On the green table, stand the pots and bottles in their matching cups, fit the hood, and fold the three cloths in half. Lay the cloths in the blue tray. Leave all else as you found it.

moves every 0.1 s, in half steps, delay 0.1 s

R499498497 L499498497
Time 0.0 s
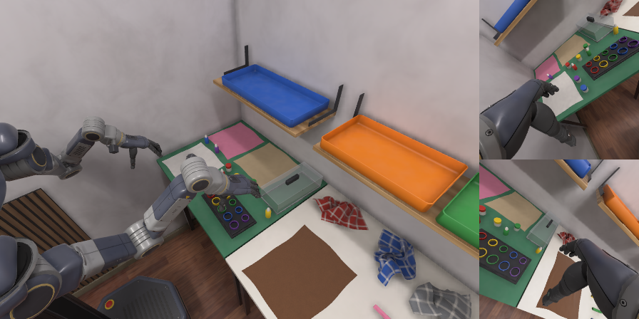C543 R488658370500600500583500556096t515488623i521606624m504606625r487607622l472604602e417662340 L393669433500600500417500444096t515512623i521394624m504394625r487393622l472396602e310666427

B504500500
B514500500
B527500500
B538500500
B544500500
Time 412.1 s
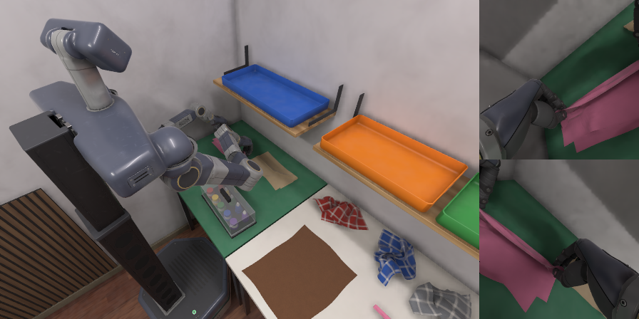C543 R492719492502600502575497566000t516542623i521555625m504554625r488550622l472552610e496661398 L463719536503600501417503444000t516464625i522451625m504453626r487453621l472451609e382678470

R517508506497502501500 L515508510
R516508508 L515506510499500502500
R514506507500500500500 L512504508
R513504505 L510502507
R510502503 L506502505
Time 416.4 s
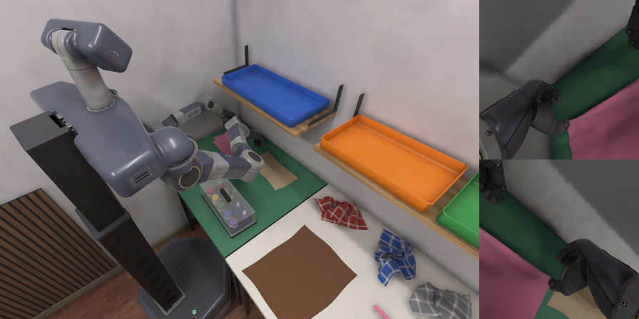C543 R503714500502600502575497566041t515519624i521575625m504575625r487575621l472578609e497655404 L474714544502600502417503444042t515481624i521424626m504425626r488424622l472422609e391669481

R474500489506500496500 L484500492504500493500
R472502488507498495500 L485500490505500494500
R472502488507498495500 L483502489505498494500
R471502487506498496500 L481502488505498494500
R471500487508498497500 L482500491505500494500
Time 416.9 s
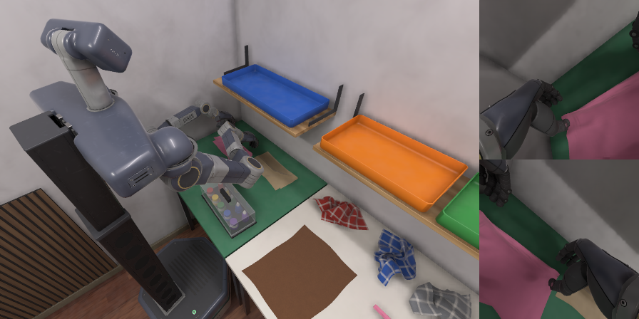C543 R497715498506599508574490566041t515519624i521575625m504575625r487575621l472578609e497659400 L470715542508599506418511443042t515481624i521424626m504425626r488424622l472422609e386674475

R471502486509498496500 L482500491504500493500
R471500486507498495500e497508492 L481502488504498493500
R471502487507498495500 L481502488504498496500
R472502488509500496500 L483502489504498496500
R471502487506500496500 L482502491505498494500
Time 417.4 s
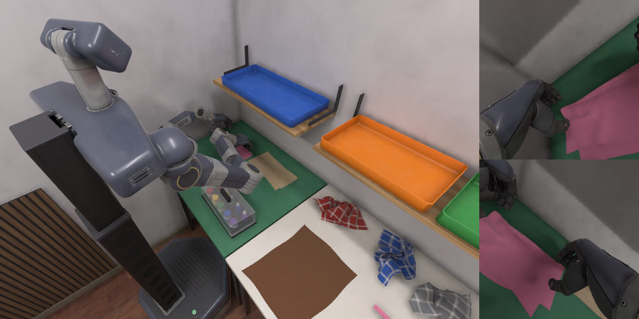C543 R489715495510598516572481567041t515519624i521575625m504575625r487575621l472578609e496662396 L466715540514598511420518443042t515481624i521424626m504425626r488424622l472422609e381679469

R472502488506498496500 L482502491504500493500
R474508489506498496500 L485506490503500495500
R480512490 L487510491504498497500
R486514493503498499500 L490514493
R490518493 L492518494501500498500
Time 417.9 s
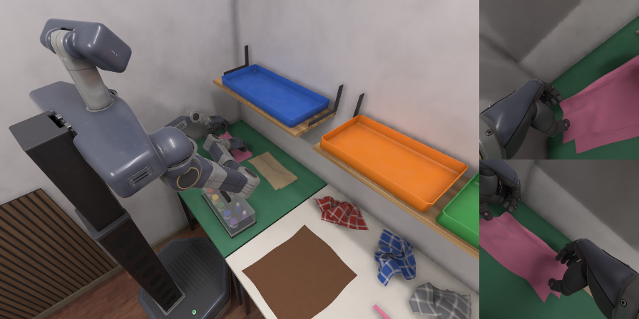C543 R482717493513597521571476566041t515519624i521575625m504575625r487575621l472578609e493666394 L462717538518597514421523443042t515481624i521424626m504425626r488424622l472422609e377682462

R494518495 L494518495
R496514496 L496514496
R496512496e500500504 L497512496
R497510496 L497510496
R499506497 L497506496
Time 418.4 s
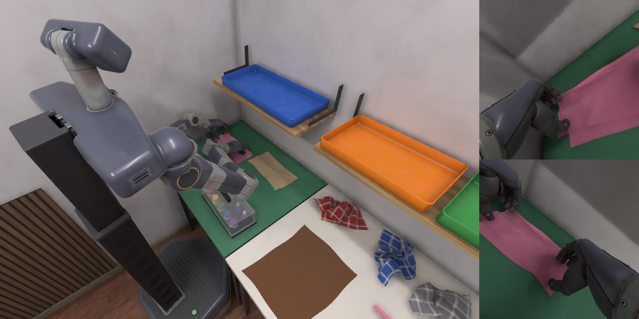C543 R481722492513597522571476566041t515519624i521575625m504575625r487575621l472578609e492668393 L461722538519597515422524443041t515481624i521424626m504425626r488424622l472422609e376683460

L497506496
R499504497t500499500
Lt500502500
hold
R501504498t500498500 Lt500503501
Rt500497500
R502504496 L498504495t499504501
L497506492t499504500
R503504495t499497501 L496506489
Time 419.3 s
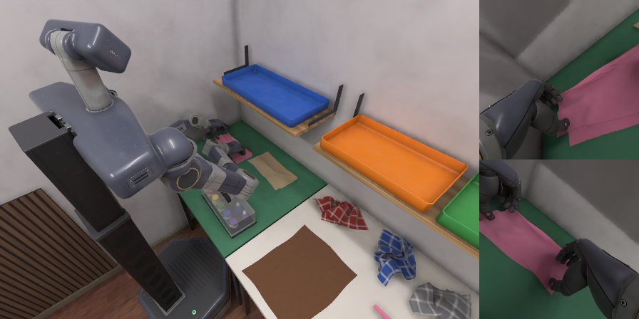C543 R481722492513597522571476566041t516519624i521575625m504575625r487575621l472578609e492668393 L460722537519597515422524443040t515480625i521424626m504425626r488424622l472422609e376683460

R506504492 L494504486t500506500
R507504490 L495504484
R507504490 L496504482t501507501
R508504488t496496500 L494504481t502507501
R508504488t495496500 L494504481
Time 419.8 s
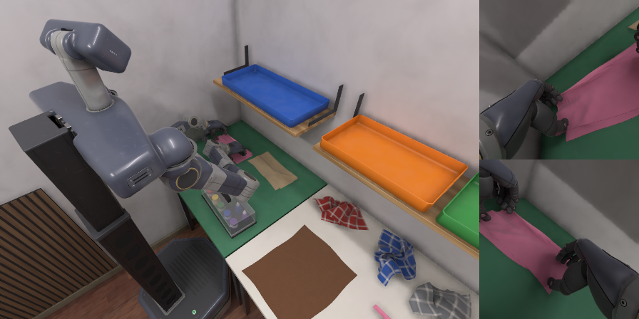C543 R481722491512597522571476566041t518519624i521575625m504575625r487575621l472578609e492668391 L459722535519597515422524443039t513479624i521424626m504425626r488424622l472422609e375684457

R507504490t494496500 L493504483t503507501
R509504491t494496500 L495504484t503508501
R510504489t493496500 L495504484
R510504489 L494506481
R507504490 L494506481
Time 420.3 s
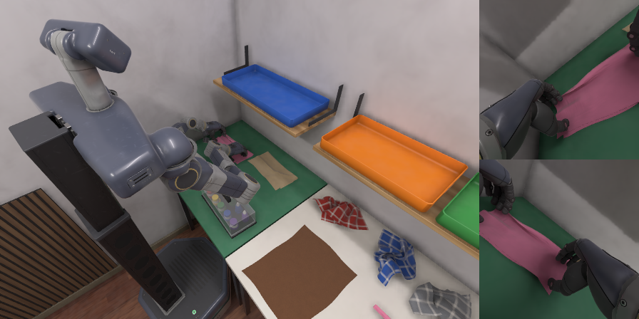C543 R483722489512597522571476566042t517519624i521575625m504575625r487575621l472578609e493669389 L458722531519597515422525443041t514481624i521424626m504425626r488424622l472422609e374685453

R508504488t494496500 L493506483
R510504489 L493506483t503507501
R509504491 L494506481
R507504490 L496506482
R507506490t495497500 L495506484t502507500
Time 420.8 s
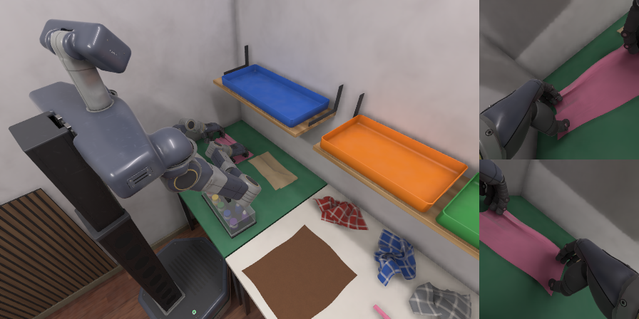C543 R485722487512597522571476566042t515518624i521575625m504575625r487575621l472578609e494669387 L456722528519597515422525443042t515482625i521424626m504425626r488424622l472422609e373686449

R506506492 L496506487
R506504492 L496506489
Lt502506500
Rt495498500
hold
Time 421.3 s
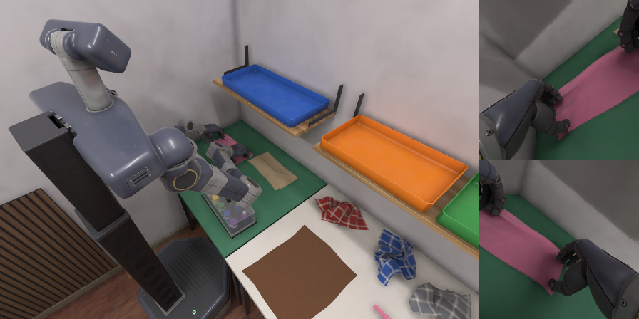C543 R485722486512597522571476566042t515518624i521575625m504575625r487575621l472578609e494669386 L455722526519597515421524443043t515482624i521424626m504425626r488424622l472422609e373687447

hold
R504502496 L501502494
R504498496 L501498494t502505501
R504492497e505494503 L500492496
R501484498t498498500e509492504 L499484497
R503476499t502501500e508490506 L500478500500500500500t499498500
R504476500498500499500t504502500 L503476504499500502500t498495500
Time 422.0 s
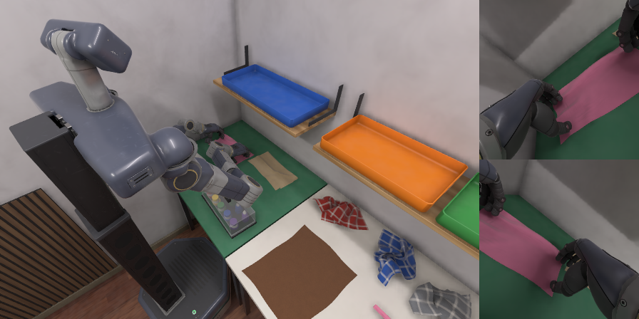C543 R486720486513597522571476566044t510516624i521575625m504575625r487575621l472578609e495669386 L456721525519597514421524443047t517487625i521424626m504425626r488424622l472422609e373687447

R504484502t504502500 L504484502
hold
hold
hold
R509498504496502503500t500492500i500509500m500508500r500509500l500509500 L506496505498502504500t500507500i500493500m500492500r500492500l500493500
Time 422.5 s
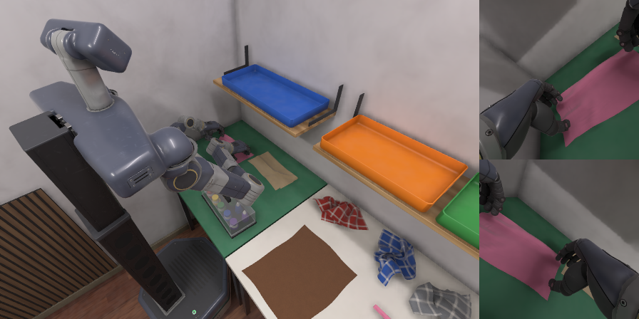C543 R487717486513597521571476567042t515518624i521575625m504575625r487575621l472578609e496667387 L456718526518597514421523443043t515483625i521424626m504425626r488424622l472422609e374686449

R519496512494502504500t500488500i500512500m500512500r500512500l500512500 L516496513496502504500t500511500i500489500m500488500r500488500l501491501
R523498516494502504500 L521498517495502506500
R523500516493502505500 L519500516495502506500t500505499
R521500515493500505500 L517498515495500506500l500498499
R520498514494500504500 L517498515496500507500
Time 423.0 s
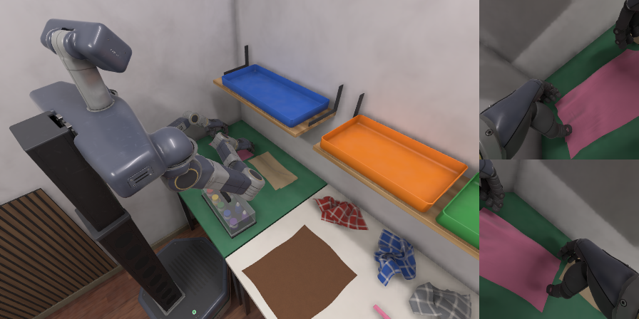C543 R492717490509598515573483567065t514507624i521587625m504587625r487587621l472590609e497665390 L460718530513599509419516443064t515493625i521414626m503413626r488413622l473413610e376684457

R520498514492502503500 L519500516496502507500
R522498513492502503500 L519500516495502506500l499496499
R522500513494500504500 L520500514495502506500
R521500515494500504500 L517498515496500507500l499497499e516480539
R521500515493502505500 L518498513496500507500
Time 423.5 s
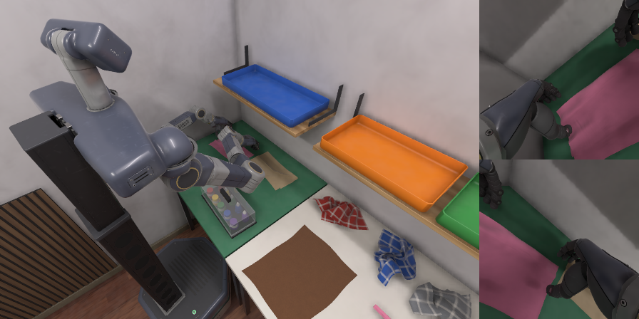C543 R498718494506600507574491567066t515506624i521587625m504587625r487587621l472590609e498661396 L466718534507600504418508444065t515493624i521414626m503413626r488412622l473410609e381680467

R521500513493502505500e501478525 L517500515496502504500
R517504511494500504500 L516504513496502504500
R515508510 L512508511
R509514504497500501500 L506514505499500502500
R504516500 L504516502499500502500
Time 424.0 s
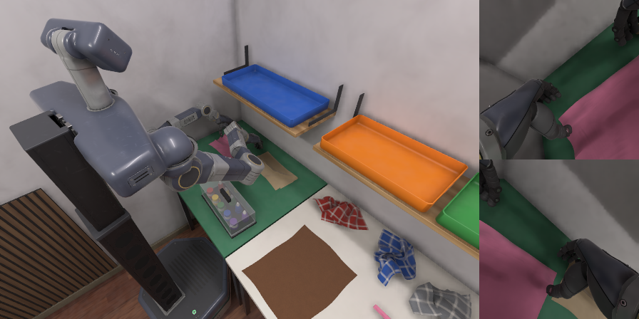C543 R503720498503600502574497567066t515506624i521587625m504587625r487587621l472590609e497657402 L470720538502600501417502444065t515493624i521414626m503413626r488412622l472410609e386674475

R501516498 L501516498
R499514497 L499514497
R499512497 L499512497
R499510497 L499510497
R499506497 L499506497
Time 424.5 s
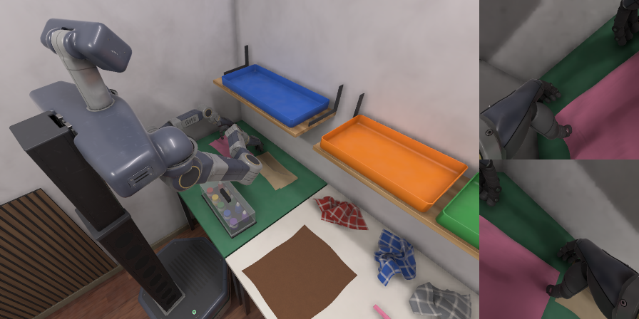C543 R503724498503600501574497567066t514506624i521587625m504587625r487587621l472590609e496658402 L470724538501600500417501444065t515493624i521414626m503413626r488412622l472410609e387674475

R499508497 L499506497
Rt501500500
Lt500500501
hold
Rt502501500
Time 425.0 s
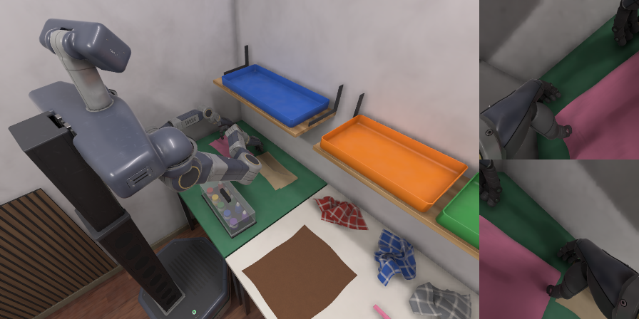C543 R503724498502600501574498567066t514506624i521587625m504587625r487587621l472590609e495657403 L470724538501600500417501444065t515494624i521414626m503413626r488412622l472410609e387674475

Rt501505500i500496500m500496500r500496500l500497500 Lt500496500i500503500m501504500r500504500l500505500
Rt501506500i500495500m500495500r500495500l500496500 Lt500497500m501505500l500506500
R501508498i500495500m500495500r500495500l500496500 L498508499i500503500m500505500r500504500l500505500
Rt501506500i500495500m500495500r500495500l500496500 Lt501496500i500504500m500505500r500505500l500505500
Ri500495500m500495500r500495500l500495500 Lm500505500r500505500l500505500
Rt501502501i500495500m500495500r500495500l500496500 Li500504500m500506500r500505500l500505500
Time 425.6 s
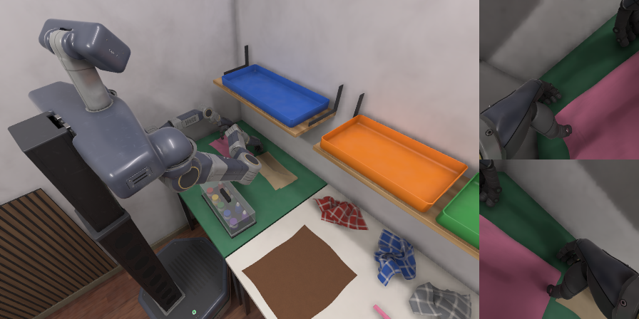C543 R503724498502600501574498567059t514507624i521581625m504581625r487581621l472584609e495657403 L470724538501600500417501444060t515493625i521418626m504419626r488418622l472418609e388673476

Ri500495500m500495500r500495500l500496500 Lt500495500i500505500m500506500r500505500l500505500
Ri500495500m500495500r500495500l500496500 Li500505500m500506500r500505500l500505500
Rt501501500i500495500m500495500r500495500l500496500 Lt500494500i500506500m500506500r500506500l500505500
Ri500495500m500495500r500495500l500496500 Lt500499500i500506500m500506500r500506500l500505500
Ri500495500m500495500r500495500l500496500 Li500507500m500506500r500506500l500505500
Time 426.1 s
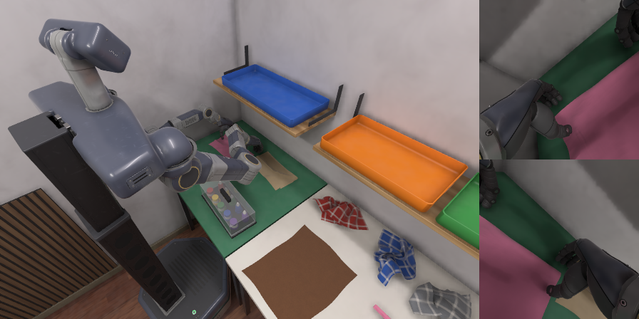C543 R503724498502600501574498567052t514506624i521573625m504573625r487573621l472577609e495657403 L470724539501600500417501444052t515493624i521424626m504428626r488426622l472426609e388673476

Ri500495500m500495500r500495500l500496500 Li500507499m500506499r500506500l500505500
Ri500495500m500495500r500495500l500495500 Li500508499m500506499r500506500l500505500
Ri500495500m500495500r500495500l500495500 Li500507499m500505500r500506500l500505500
Ri500495500m500495500r500495500l500495500 Li500505500m500504500r500506500l500505500
Ri500495500m500495500r500495500l500495500 Li500504500m500504500r500506500l500505500
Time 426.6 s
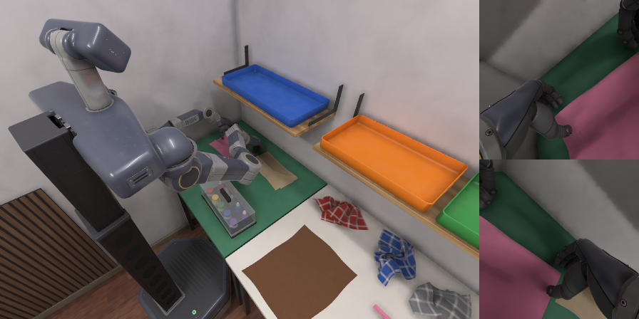C543 R503724498502600501574498567044t514505624i521565625m504565625r487565621l472569609e495657403 L470724539501600500417501444043t515493624i521434625m504437625r488436622l472434609e388673476

Ri500495500m500495500r500495500l500494500 Li500504500m500505500r500506500l500505500
Ri500495500m500495500r500495500l500494500 Li500504500m500505500r500506500l500505500
Ri500494500m500495500r500495500l501494500 Li500504500m500505500r500506499l501505500
Ri500494500m500495500r500495500l501494500 Li500504500m500505500r500506499l501505500
Ri500494500m500495500r500495500l500494500 Li500505500m500505500r500505500l500505500
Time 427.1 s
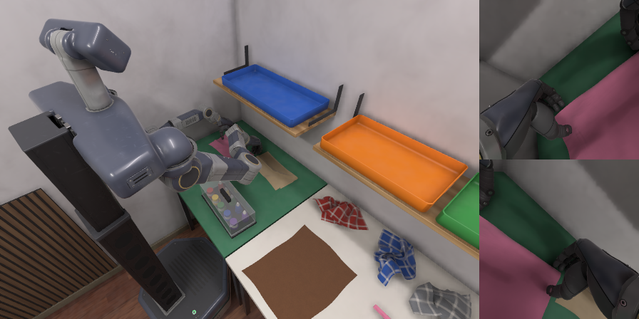C543 R503724498502600501574498567036t514505624i521557626m504557625r487557622l472560609e495657403 L470724539501600500417501444036t515493624i521440625m504444625r488446622l472443609e388673476

Ri500494499m500495499r500495500l500494500 Li500505500m500505500r500505500l500505500
Ri500493498m500495499r500495500l500494500 Li500506500m500505500r500504500l500505500
Rm500495500r500495500l500494500 Li500507499m500504500
Li500508499m500503500
Rt501515500m500500499 Li500509498
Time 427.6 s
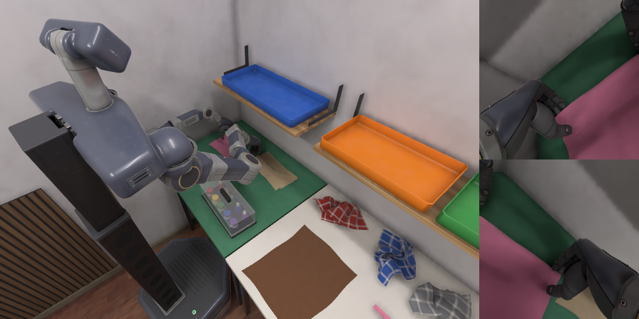C543 R503724498502600501574498567028t514506624i521547624m504549625r487549622l472551610e495657403 L470724539502600501417502444030t515494624i521445627m504452626r488453622l472450609e388673476

Rt502525498i499495498m500498498 Lt501481499m500502499
Rt503533495i499491496m500495497 Lt501472497i499508497m500505498
Rt503530495i499490496m500494498 Lt502466494i499510495m501506496
Rm500494499 Lt502473494i499509495m501504497
Rt502515496 Lt502482496i499507497
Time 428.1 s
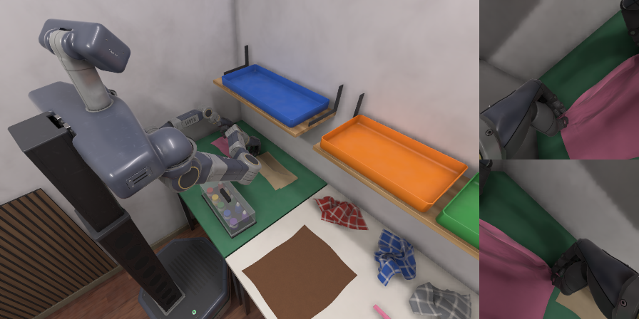C543 R503724498502600501574498567000t515530622i522542623m504545623r487547622l472549610e495658403 L470724539501600500417501444001t515473623i521457623m504457624r488453622l472451609e387674475

R501506498t502515496i497496498 L501504498t502483496
R501506498m501497498
Ri498496498 Lt502483495i496506497
Rt503512497i499494497
L501506498
